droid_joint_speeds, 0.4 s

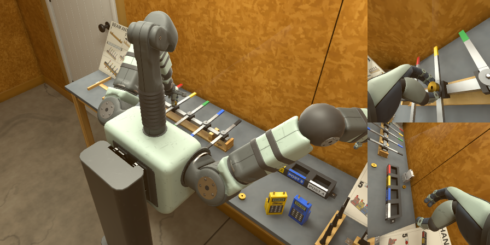R joints 156 32 -21 81 -28 -49 -52, 526 -400 315, 1 -1 -100, 76 65 0, 35, tips 12 15 104, 20 63 105, 6 63 105, -9 34 55. L joints 132 13 -14 113 7 18 13, 499 380 89, 0 1 -100, -85 -52 0, 20, tips 13 -22 105, 20 -55 106, 6 -55 106, -9 -34 55. Torso joints 782. Base. Camera -374 -527 1031, 55 53 -65, 69 -73 -2

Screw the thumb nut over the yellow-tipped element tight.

[0.01, -0.01, 0.00, 0.01, 0.00, 0.01, 0.00, 0.57, 0.000, 0.000, 0.000, 0.000, 0.000, 0.000, 0.000, 0.000, 0.000, 0.000, 0.000, 0.000, 0.05, 0.25, -0.23, -0.06, -0.65, -0.05, -1.01, 0.96, 0.002, -0.025, -0.012, -0.002, 0.013, -0.005, -0.001, 0.011, -0.005, 0.000, 0.000, -0.008, 0.000, 0.000, 0.000, 0.000]
